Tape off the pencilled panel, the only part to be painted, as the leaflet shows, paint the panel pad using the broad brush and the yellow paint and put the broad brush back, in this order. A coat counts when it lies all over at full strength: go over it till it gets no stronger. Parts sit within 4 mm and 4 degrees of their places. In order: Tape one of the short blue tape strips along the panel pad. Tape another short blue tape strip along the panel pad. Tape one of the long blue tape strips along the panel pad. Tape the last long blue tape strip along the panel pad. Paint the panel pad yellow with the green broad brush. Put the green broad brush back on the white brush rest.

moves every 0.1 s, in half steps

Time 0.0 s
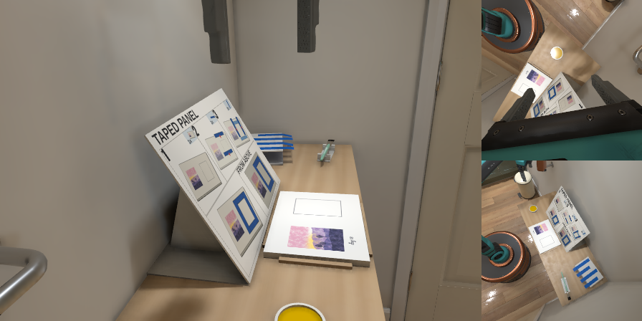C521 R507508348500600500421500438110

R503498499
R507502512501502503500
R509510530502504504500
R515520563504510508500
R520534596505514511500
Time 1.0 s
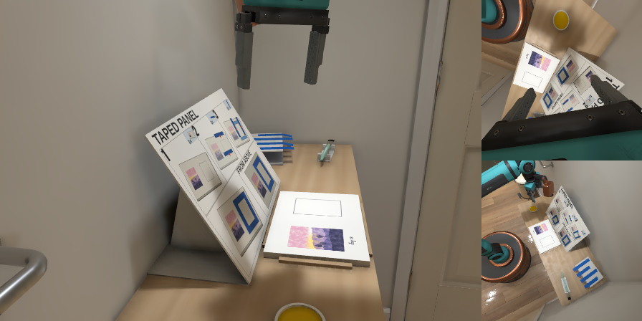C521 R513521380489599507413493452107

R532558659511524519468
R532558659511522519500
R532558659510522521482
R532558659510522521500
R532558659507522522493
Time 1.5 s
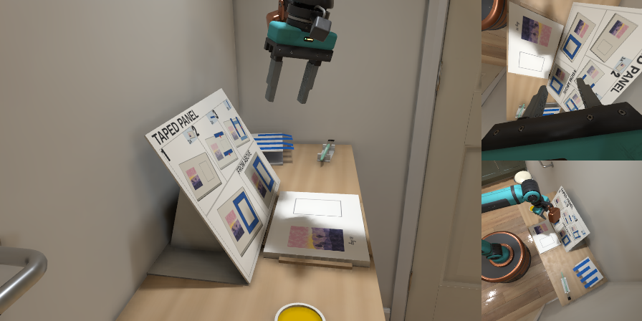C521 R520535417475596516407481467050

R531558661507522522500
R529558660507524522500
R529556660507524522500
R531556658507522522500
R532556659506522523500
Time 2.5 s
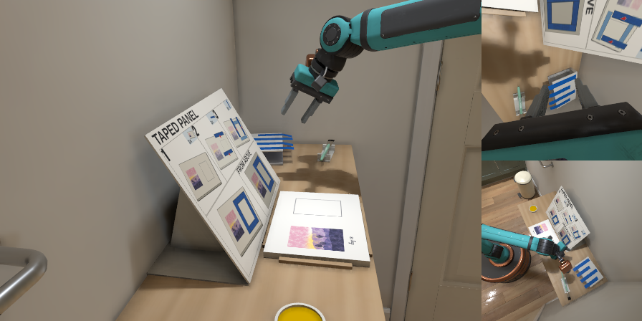C521 R532560483453583530412453494050

R531558658503520524500
R531556658502520526500
R529554650502518523500
R526552633501516520500
R519552604502514516500
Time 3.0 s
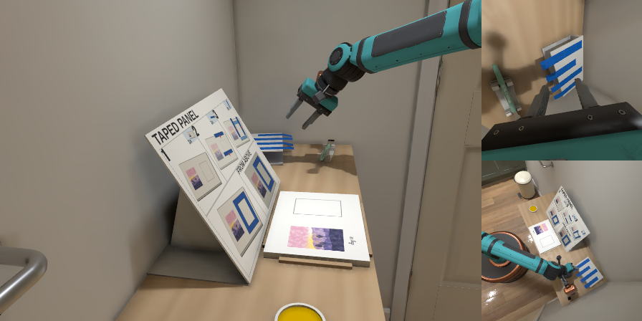C521 R538571513445575537421439504050

R512554576501510513500
R506556545502506508500
R502556523
R499542509502502501500
R497524501
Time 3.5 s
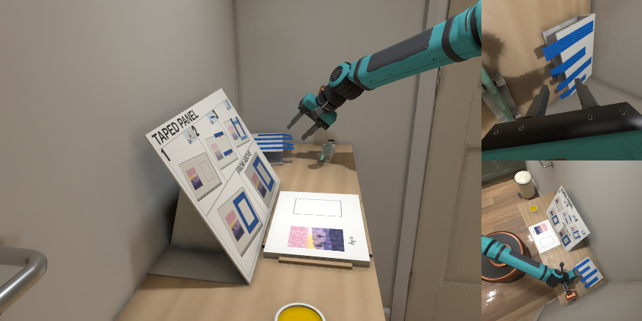C521 R539583522443572539424436507050

R498508499
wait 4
R499496497
hold
R501494496
hold
R501496498
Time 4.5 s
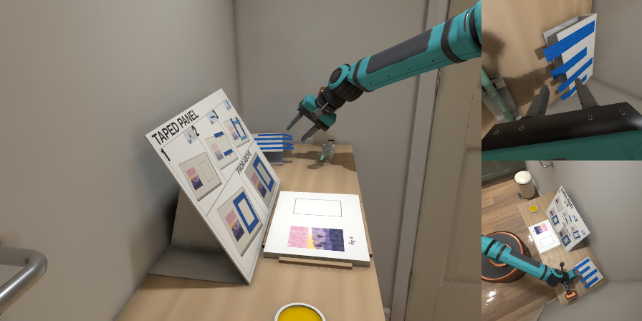C521 R538583521443572540424436507050

hold
hold
R484518499
R469536499
R454550500
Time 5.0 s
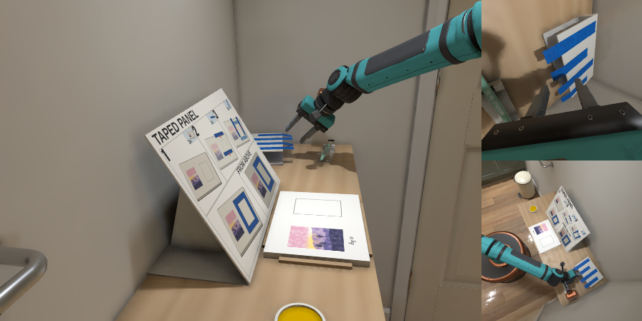C521 R536585522443572540424436507050

R456546501
R466526501
R478506500
R491476499
R497458498
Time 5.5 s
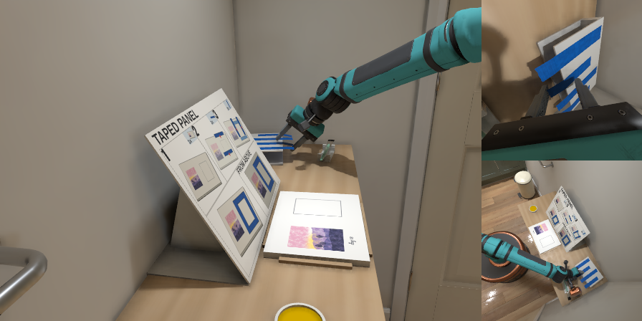C521 R530591522443572540424436507050

R507462497
R514478497500500500475
R520498499
R521506497
R514506497
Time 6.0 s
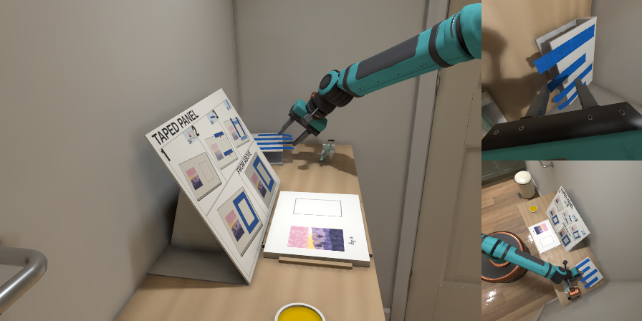C521 R532587522443572540424436507050

hold
hold
R501498498500500500467
R501498498
hold
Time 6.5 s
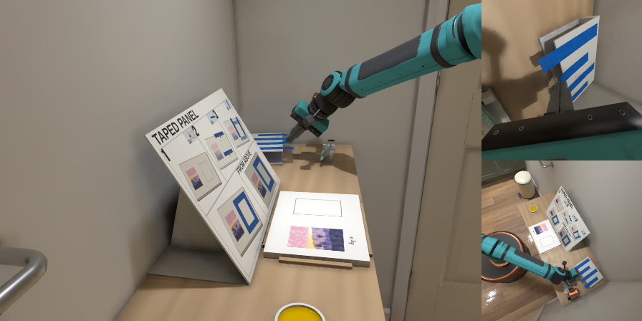C521 R533587522443572540424436507000

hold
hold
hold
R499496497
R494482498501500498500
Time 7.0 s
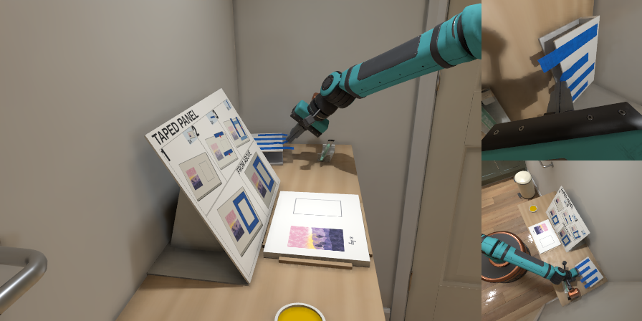C521 R533588522443572539424436507000

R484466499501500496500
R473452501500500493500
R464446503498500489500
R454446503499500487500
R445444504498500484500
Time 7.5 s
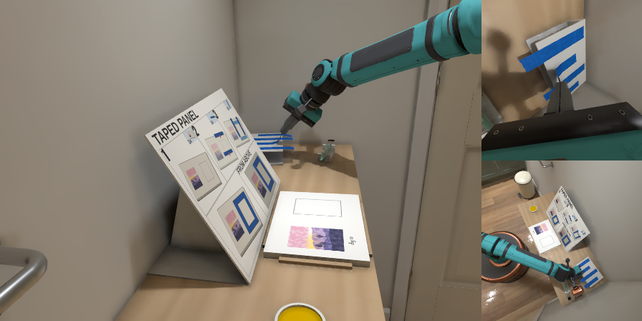C521 R528581522446575539421439507000

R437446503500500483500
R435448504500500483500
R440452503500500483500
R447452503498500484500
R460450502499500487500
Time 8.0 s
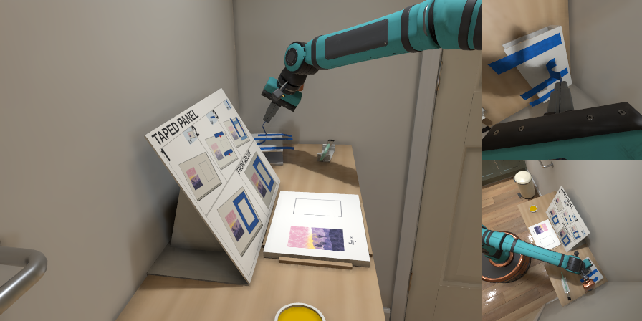C521 R515570524457582538413451508000

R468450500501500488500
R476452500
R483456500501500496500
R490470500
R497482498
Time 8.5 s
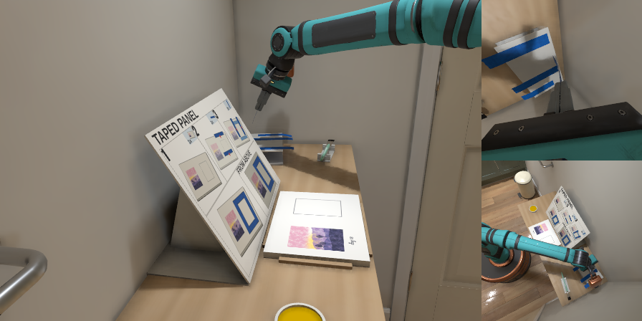C521 R509561524462584538411456508000

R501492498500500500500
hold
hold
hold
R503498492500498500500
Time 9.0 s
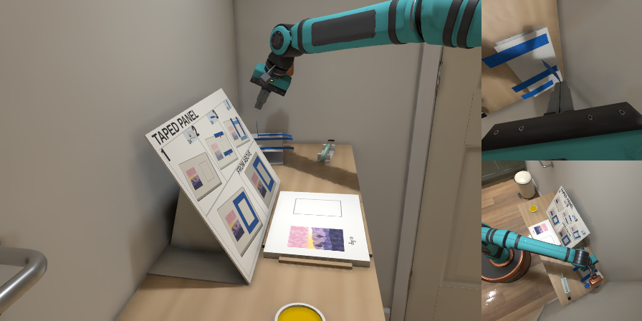C521 R509560524462584538411456508000

R506498485499496497500
R512498467499490497500
R519498450498482496500
R529498425497474493500
R536498404496466492500
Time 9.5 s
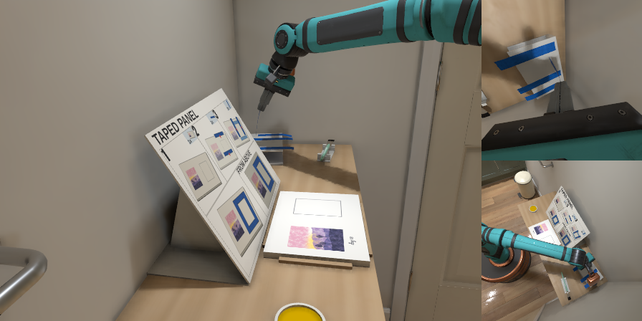C521 R511560519461585535409458502000

R545498380497458491500
R550500365495452489500
R554502353495448489500
R555502347494446491500
R550502343494444494500
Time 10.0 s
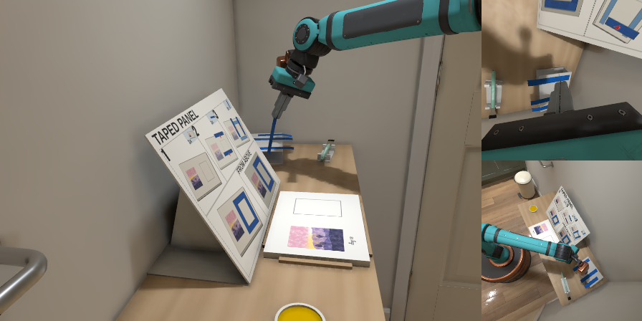C521 R522561490458589518411464471000

R546502343493442496500
R533504341495442497500
R521506340494442498500
R505508339494442501500
R493510339495442504500
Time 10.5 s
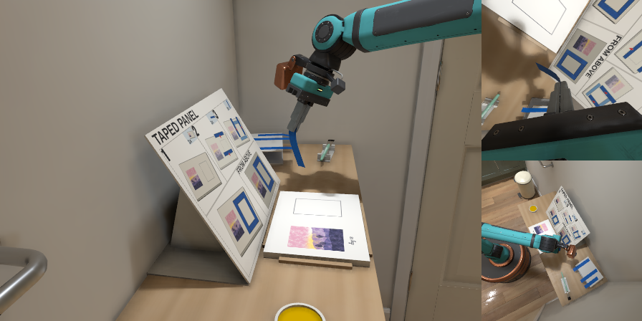C521 R528562457457590498429465439000

R479512341496444507500
R470514344494444508500
R464514353493448510500
R465518363493450510500
R469518382495458511500
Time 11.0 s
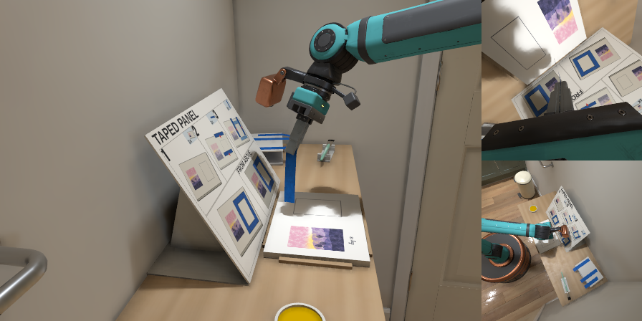C521 R522566426457588478460460418000

R473520400495464511500
R480520426496474509500
R485520451497480508500
R496516488
R503512521499494502500
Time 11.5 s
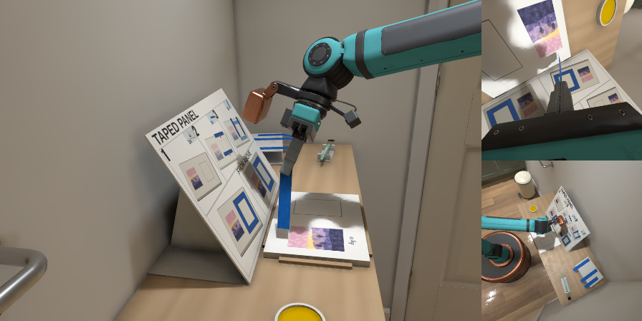C521 R518570411457585468479457412000

R512512547
R515512561
R517512567
R517512567
R516520566
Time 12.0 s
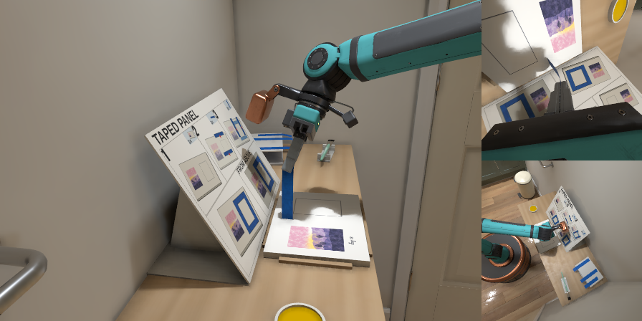C521 R520573421457584467480456412000

R515526561500500500500
R514532551
R511532541
R508522524
hold
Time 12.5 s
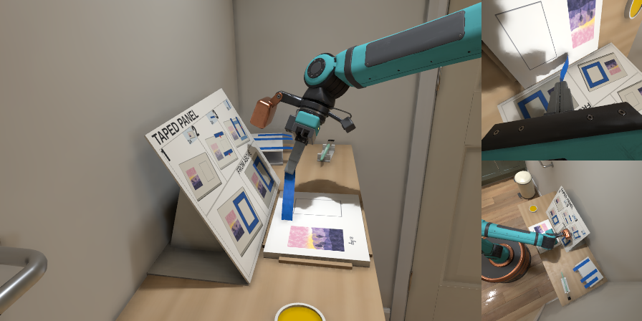C521 R522579433457584467480456413000

hold
hold
R502498504
R502500508
R502502511
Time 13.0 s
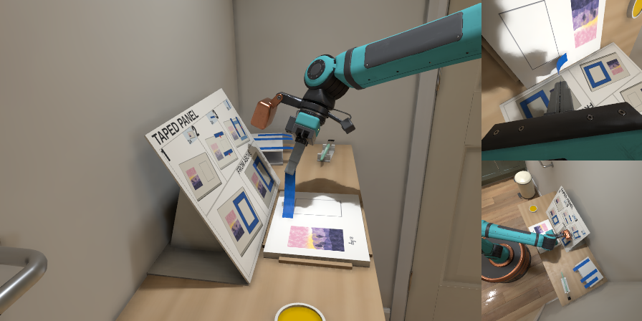C521 R523580434458584467480456412000

R503506509
R503512509
R504518512
R504528515
R507534519
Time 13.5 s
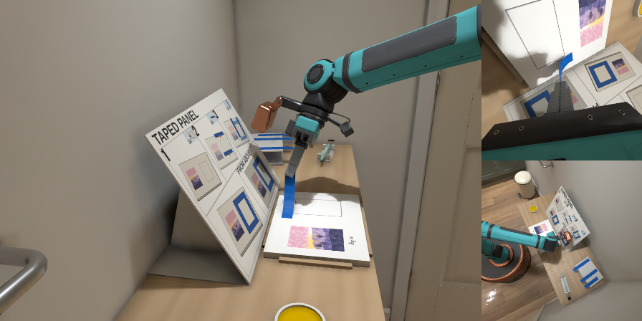C521 R523583437458584467480456412000

R508538520
R507540522
R507540522
R507538519
R505526513
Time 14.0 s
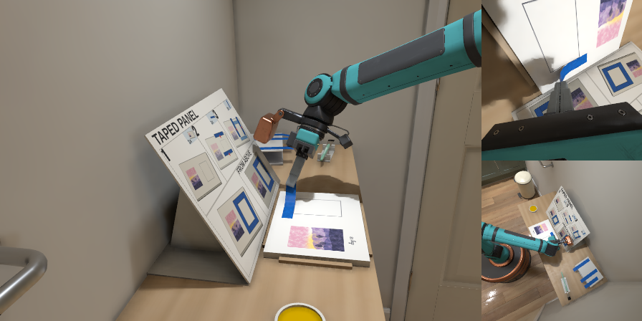C521 R524592441457584467480456413000

hold
R502502501
hold
hold
R501498498500500500516
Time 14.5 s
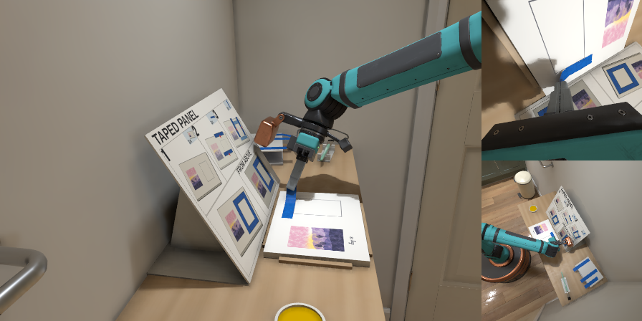C521 R524593442458584467480456412000

hold
hold
hold
R503498507
R505498518
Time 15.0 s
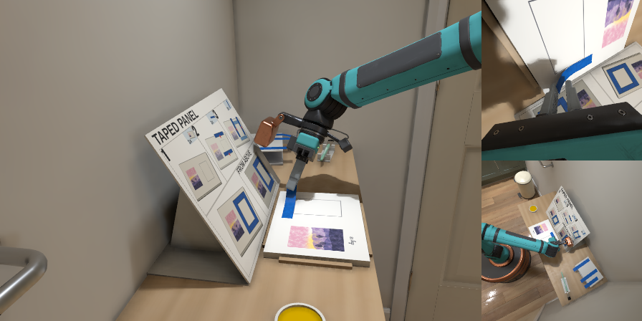C521 R524594442458584467480456413016

R509498533
R511498544
R508492542
R499482523
R490478486502500501484
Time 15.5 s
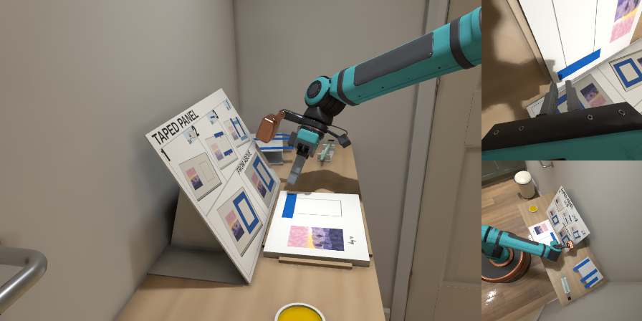C521 R526593449457584467480456413016

R482488442
R480508409
R479526399500500500500
R483534411
R488532436
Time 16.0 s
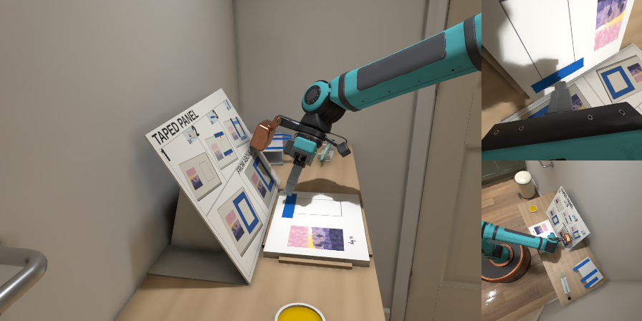C521 R521595435458584467480456412000

R490522450
R490512447
R488502439
R487502431
R487498441
